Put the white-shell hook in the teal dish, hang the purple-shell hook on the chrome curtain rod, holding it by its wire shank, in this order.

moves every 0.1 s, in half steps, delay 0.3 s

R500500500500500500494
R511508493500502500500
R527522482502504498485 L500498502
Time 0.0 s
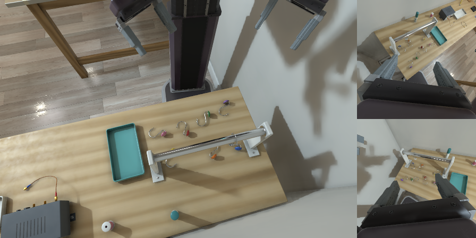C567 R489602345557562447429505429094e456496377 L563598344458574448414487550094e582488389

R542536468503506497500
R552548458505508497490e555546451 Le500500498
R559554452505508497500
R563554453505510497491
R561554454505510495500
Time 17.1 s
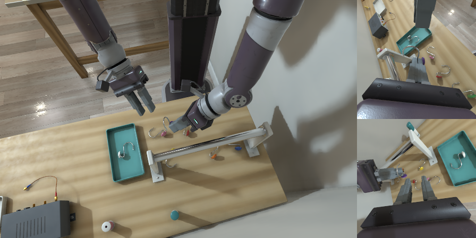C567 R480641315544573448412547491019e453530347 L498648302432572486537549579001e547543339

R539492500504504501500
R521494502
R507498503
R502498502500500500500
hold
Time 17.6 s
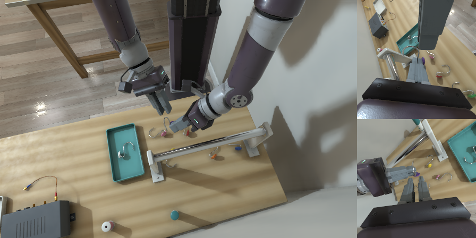C567 R493639314540577450411545497015e468526345 L498648302432572486537549579001e546543339

hold
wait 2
R503508495500500500497
R506518489500500500497
R510518488
R510514490
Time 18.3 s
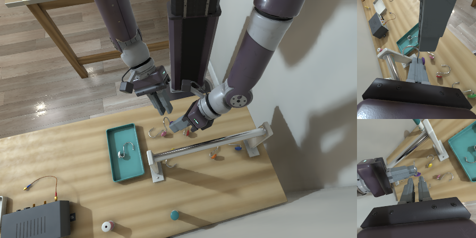C567 R493639314540577450411545498015e469526345 L498648302432572486537549579001e546543339

R508512492
R509512494
hold
hold
hold
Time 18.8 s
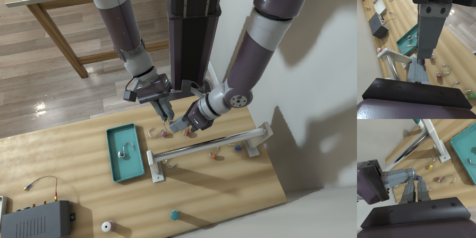C567 R495644310541577451411545498012e471530342 L498648302432572486537549579001e546543339

R500498502500500500488
hold
hold
hold
hold
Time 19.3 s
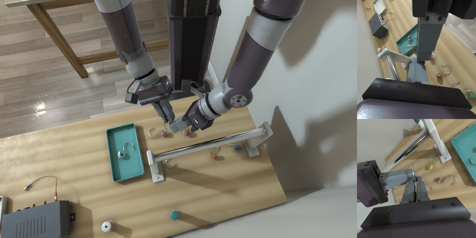C567 R495645310540577451411545498009e472531342 L498648302432572486537549579001e546543339

hold
L503496503500500500510
L503496503500500500507
hold
R502498502
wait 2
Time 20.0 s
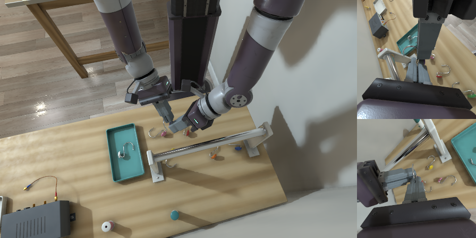C567 R495645310541577451411546498002e472531342 L498648302432572486537549579007e546542339

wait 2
L507492505
L520478508
L535464509
L545456508
R502498498495498503500 L556452502500496500524
R502500489486492509500 L569450489502490500500
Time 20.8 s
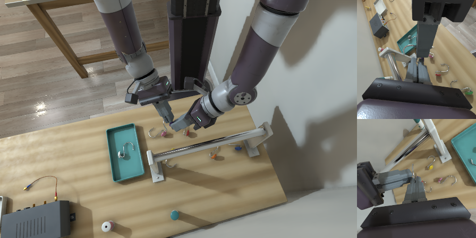C567 R495645310541577451411546498002e472531342 L500646303432572486537549579007e548540339

R502502479479484517500 L576452475502484500536
R500502473473480525500 L581454468500482500500
R499504469470478529500e516520515 L581458468500480500524e531480501
R499502469470480529500e516524525 L579458468500480500500e527484502
R499500476475484524500e514520526 L568462473500484500512e543474507
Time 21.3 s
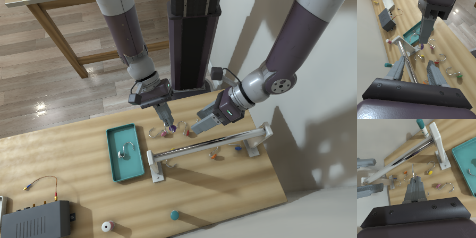C567 R495646306538574445408537485002e473533342 L517632299434572480530549582057e559527339

R500500484482488518500e511516522 L551470480500488500500e521488502
R500498490489492513500e507512515 L532482487500492500500
R499498496
hold
L500498502
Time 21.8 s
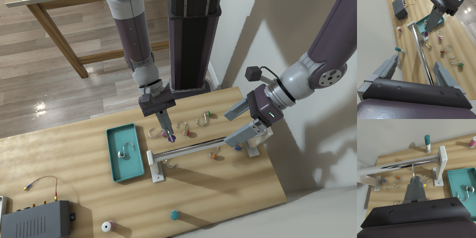C567 R495647299532569435407510465002e476539347 L535623292437572471517549585094e571519341

hold
R505504493
R513514477
R517520467 L500498502
R514522472
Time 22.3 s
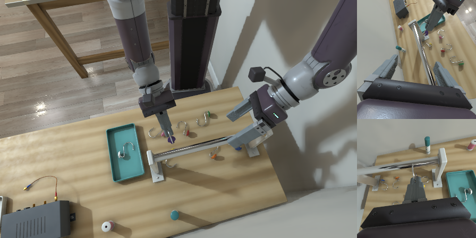C567 R495647298532569435407509464002e476539348 L535623292437572471517549585094e572519341

R511520477
R510518479
R509518486
R508518490
R507512492
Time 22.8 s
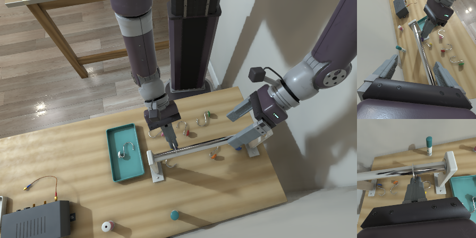C567 R498653290532569435407509464002e479545345 L535623291437572471517549585094e572519341

hold
hold
R499500504500498502518
hold
R501500504
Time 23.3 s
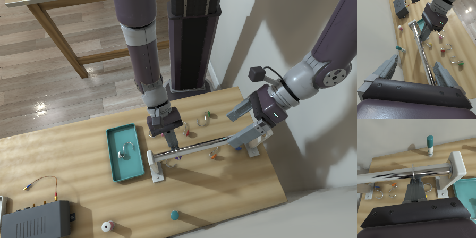C567 R500656288532568434407509464002e481550343 L535623292437572471517549585094e572519341

hold
hold
hold
R492478518500500500507
R482456537500500500530
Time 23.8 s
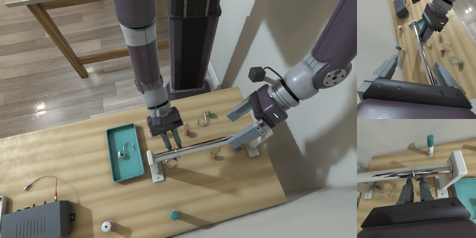C567 R500657288532569435407508463020e481550343 L535623291437572471517549585094e572519341

R476442550
R473434555500500500529
R474428557
R473428555500500500515
R479442544
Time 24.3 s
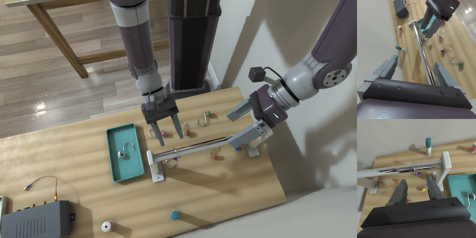C567 R496647296532569435407508464065e478541347 L535623292437572471517549585094e572519341

R487460532
R494478518
hold
hold
R500498502
